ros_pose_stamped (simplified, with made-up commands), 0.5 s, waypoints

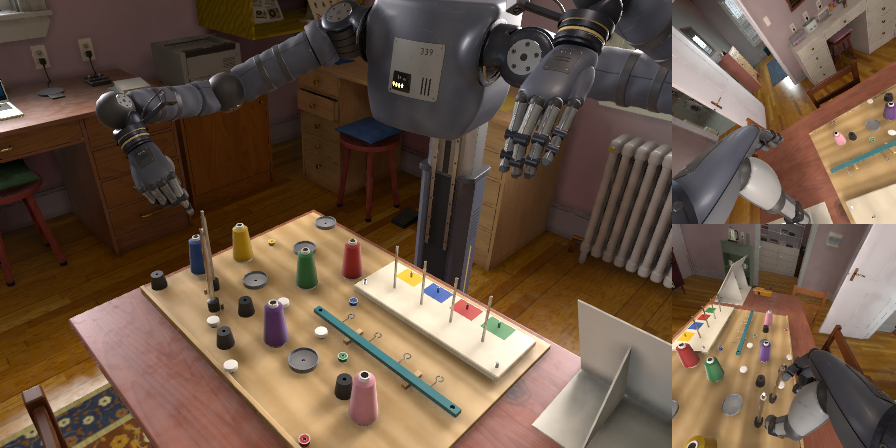R 557 -247 244, -36 18 -91, 45 90 0, 36, tips 15 10 124, 15 78 125, 6 44 75, -10 40 66, -21 39 60. L 394 359 469, 0 0 -100, -100 0 0, 96, tips 15 12 123, 21 -106 124, 4 -106 125, -13 -107 122, -28 -104 102. Base. Camera 1048 582 746, -65 -56 -52, -65 76 -1
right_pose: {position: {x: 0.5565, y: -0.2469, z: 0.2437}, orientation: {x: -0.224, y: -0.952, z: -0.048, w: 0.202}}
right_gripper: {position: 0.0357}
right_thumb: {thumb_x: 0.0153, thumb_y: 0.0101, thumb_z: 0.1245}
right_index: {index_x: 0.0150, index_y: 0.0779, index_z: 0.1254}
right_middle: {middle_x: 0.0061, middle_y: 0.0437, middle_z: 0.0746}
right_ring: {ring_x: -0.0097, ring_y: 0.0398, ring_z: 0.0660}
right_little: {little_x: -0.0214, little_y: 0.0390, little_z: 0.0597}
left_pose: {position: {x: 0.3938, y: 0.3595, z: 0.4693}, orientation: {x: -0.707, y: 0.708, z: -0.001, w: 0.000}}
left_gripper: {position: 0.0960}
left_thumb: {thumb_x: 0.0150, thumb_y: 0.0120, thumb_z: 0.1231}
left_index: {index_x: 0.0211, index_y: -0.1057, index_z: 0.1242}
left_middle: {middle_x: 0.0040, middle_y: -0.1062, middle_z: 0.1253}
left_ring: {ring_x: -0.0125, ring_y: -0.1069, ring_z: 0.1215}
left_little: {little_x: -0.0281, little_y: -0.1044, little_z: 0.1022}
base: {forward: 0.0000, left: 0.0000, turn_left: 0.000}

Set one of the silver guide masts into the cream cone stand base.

right_pose: {position: {x: 0.5553, y: -0.2467, z: 0.0730}, orientation: {x: -0.224, y: -0.952, z: -0.048, w: 0.203}}
right_gripper: {position: 0.0233}
right_thumb: {thumb_x: 0.0148, thumb_y: 0.0205, thumb_z: 0.1242}
right_index: {index_x: 0.0151, index_y: 0.0729, index_z: 0.1254}
right_middle: {middle_x: 0.0062, middle_y: 0.0436, middle_z: 0.0746}
right_ring: {ring_x: -0.0097, ring_y: 0.0405, ring_z: 0.0664}
right_little: {little_x: -0.0204, little_y: 0.0390, little_z: 0.0597}
left_pose: {position: {x: 0.3938, y: 0.3597, z: 0.4692}, orientation: {x: -0.707, y: 0.708, z: -0.001, w: 0.000}}
base: {forward: 0.0001, left: 0.0000, turn_left: 0.000}
